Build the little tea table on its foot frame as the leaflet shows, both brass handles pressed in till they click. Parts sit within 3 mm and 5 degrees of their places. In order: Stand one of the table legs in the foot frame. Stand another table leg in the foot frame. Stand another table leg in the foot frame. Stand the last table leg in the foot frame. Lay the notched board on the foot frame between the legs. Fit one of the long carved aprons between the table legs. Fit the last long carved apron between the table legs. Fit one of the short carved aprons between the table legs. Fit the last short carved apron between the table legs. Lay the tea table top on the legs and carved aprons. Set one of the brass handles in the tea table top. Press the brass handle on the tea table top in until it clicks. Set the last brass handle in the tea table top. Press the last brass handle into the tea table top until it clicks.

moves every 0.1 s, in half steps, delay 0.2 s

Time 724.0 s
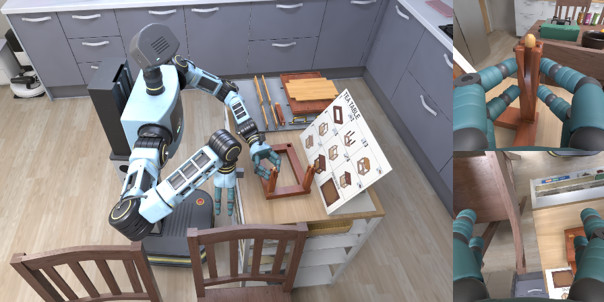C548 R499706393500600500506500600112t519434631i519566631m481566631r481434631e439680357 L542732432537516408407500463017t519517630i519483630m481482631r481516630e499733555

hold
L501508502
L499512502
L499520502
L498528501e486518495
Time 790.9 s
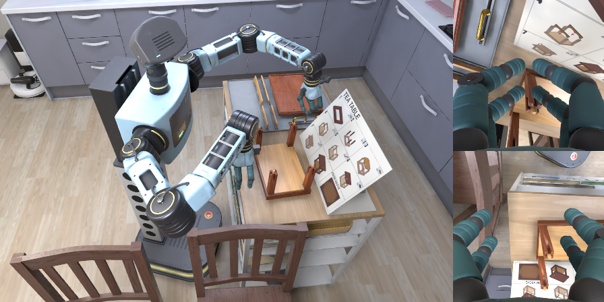C548 R512703407500600501483499599079t519452631i519547631m481548631r481452632e467661349 L584716506512599501551494414009t519513630i519487630m481487630r481513629e522666555

R576522366 L453502668495450497500
R592526385 L455502667493450498500
R592528403e532504512 L455502667493448498500
R574522429 L455502667493448498500
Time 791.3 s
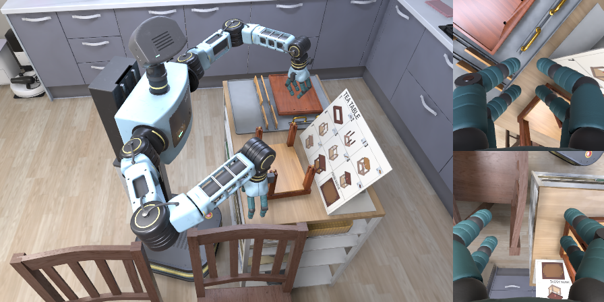C548 R522706383500600501483499599079t519452631i519547631m481548631r481452632e458666344 L577716534515599501573490433017t519517631i519483631m481483631r481517631e507670574

R551516451497500497500 L452504664495448497500
R528508474 L446512657495450495500
L443526643493450496500
R503502495 L433554621493450496500e409538524
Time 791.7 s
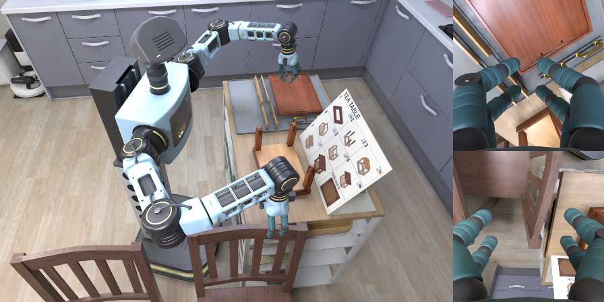C548 R534709372499600501483499599079t519452631i519547631m481548631r481452632e463667346 L570716561516599501589486458017t519517631i519483631m481483631r481517631e491676585

L427580598493448496500e408540518
L420604573493450496500e404540513
L420616556493454496500e408536506
L430612541493462498500e426526501
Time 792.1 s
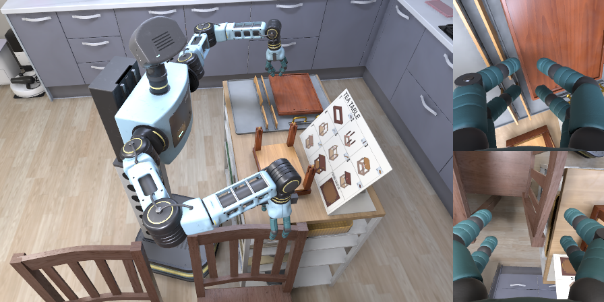C548 R535710371500600500483500599079t519452631i519547631m481548631r481452632e464667346 L559726582519598501597481486017t519517631i519483631m481483631r481517631e475682589

L447596528495472497500e446520498
L469568516498482499500
L486544508
L495522503500496500500
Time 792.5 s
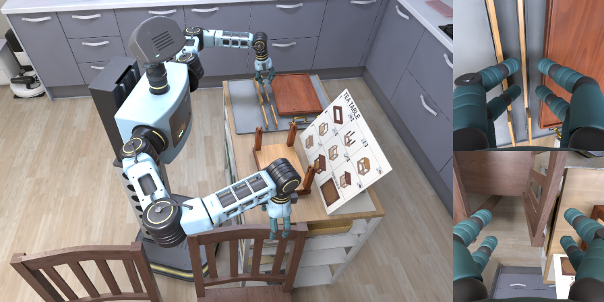C548 R535710371500600500483500599079t519452631i519547631m481548631r481452632e464667346 L548744589520598502598479508017t519517631i519483631m481483631r481517631e461687590

hold
L498500499
hold
hold
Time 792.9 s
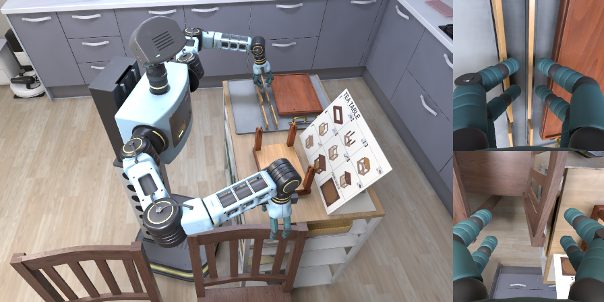C548 R536710371500600500483500599079t519452631i519547631m481548631r481452632e464667346 L547748589520598502597479511017t519517631i519483631m481483631r481517631e460687590

L500506500499500498500
L504514501
L507528502499500496500
L509534502t500495500i500505500m500505500r500495500
L507532502
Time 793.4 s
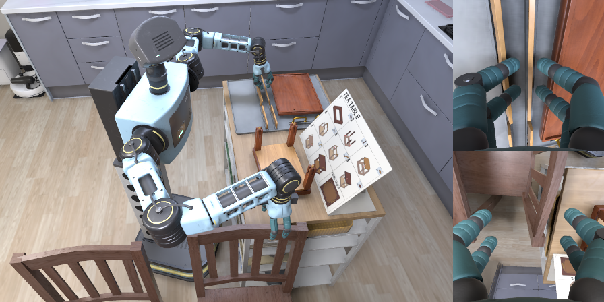C548 R535710371500600500483500599079t519452631i519547631m481548631r481452632e464667346 L548750590521598502597479511017t519517631i519483631m481483631r481517631e460687590

L504524501t500495500i500505500m500505500r500495500
L502512499t500495500i500505500m500505500r500495500
Lt500495500i500505500m500505500r500495500
Lt500497500i500505500m500505500r500495500
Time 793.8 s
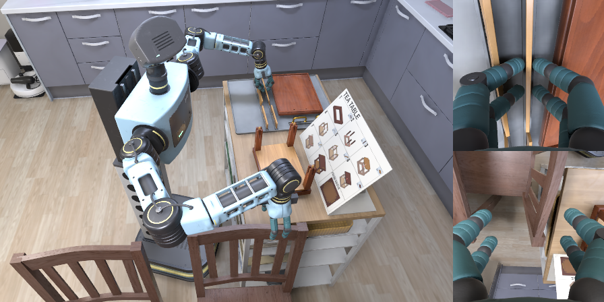C548 R536710371500600500483500599079t519452631i519547631m481548631r481452632e464667346 L549755590522598502597478511006t519512631i519489631m481488631r481512631e462687590

Li500501500m500501500r500499500
Lt500491495i500512494m500512494r500488494
Lt500484491i500523487m500523487r500477487
Lt500479487i500530480m500530480r500470480
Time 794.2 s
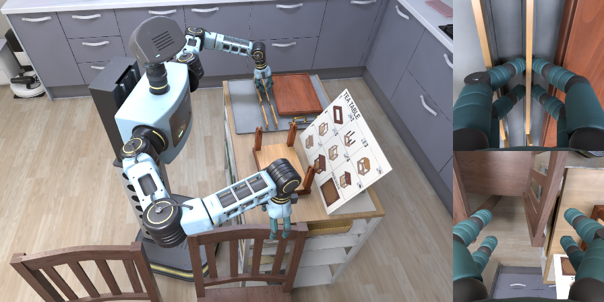C548 R535710371500600500483500599079t519452631i519547631m481548631r481452632e464667346 L550755590522597502597478511003t519510632i519490632m481490632r481510632e462687590

L498496499i500529481m500529481r500471481
L498490499t500481489r500472482
L499482498
L503462495t500481490
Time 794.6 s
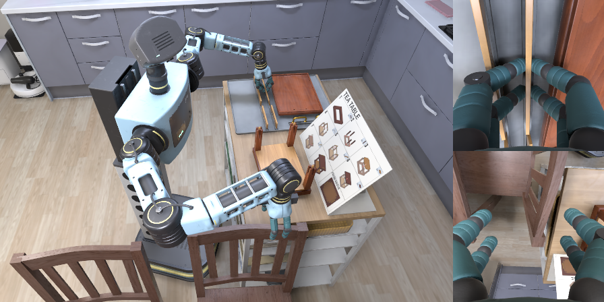C548 R536710371500600500483500599079t519452631i519547631m481548631r481452632e464667346 L550755590522598502597478511000t519508630i519492630m481492631r481508630e462687590

L509442487e508502500
L522414475501500502500e523498500
L537394461e548490500
L551376449499500504500e568476499
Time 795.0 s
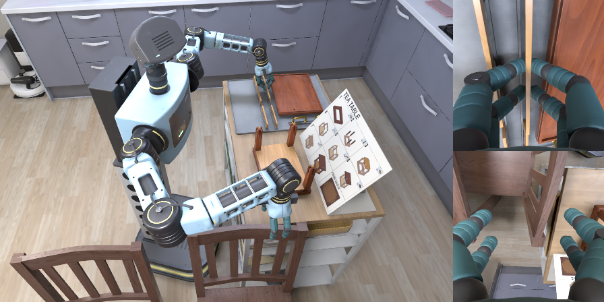C548 R536710371500600500483500599079t519452631i519547631m481548631r481452632e464667346 L551749589522597502597478511000t519508630i519492630m481492630r481508630e462687590

L559368441500500506500e585468494
L563362434500498506500
L565362433500498506500
L564364429500498506500
